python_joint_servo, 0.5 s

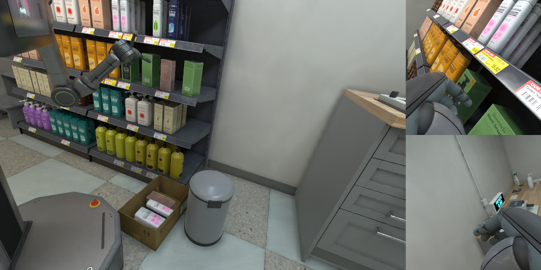R joints 100 13 87 19 -111 86, 712 10 1507, 46 72 -52, 86 -50 8, 114, tips 18 -13 147, 25 124 148, 5 125 149, -15 125 145, -33 123 122. L joints 0 14 136 -62 -99 121, 456 542 922, 74 59 -32, 60 -80 -9, 68, tips 17 3 148, 18 -115 150, 8 -52 88, -12 -48 78, -26 -47 70. Torso joints 655. Camera 303 -643 1045, 42 80 -44, 91 -40 13
right.servo_j([1.737, 0.229, 1.511, 0.338, -1.939, 1.500])
right.gripper.move(0.114)
right.move_thumb(0.018, -0.013, 0.147)
right.move_index(0.025, 0.124, 0.148)
right.move_middle(0.005, 0.125, 0.149)
right.move_ring(-0.015, 0.125, 0.145)
right.move_little(-0.033, 0.123, 0.122)
left.servo_j([0.008, 0.253, 2.376, -1.076, -1.729, 2.104])
left.gripper.move(0.068)
left.move_thumb(0.017, 0.003, 0.148)
left.move_index(0.018, -0.115, 0.150)
left.move_middle(0.008, -0.052, 0.088)
left.move_ring(-0.012, -0.048, 0.078)
left.move_little(-0.026, -0.047, 0.070)
torso.move(0.655)

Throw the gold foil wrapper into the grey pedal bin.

left.gripper.move(0.112)
left.move_thumb(0.018, 0.012, 0.147)
left.move_index(0.028, -0.124, 0.148)
left.move_middle(0.008, -0.121, 0.150)
left.move_little(-0.025, -0.047, 0.070)
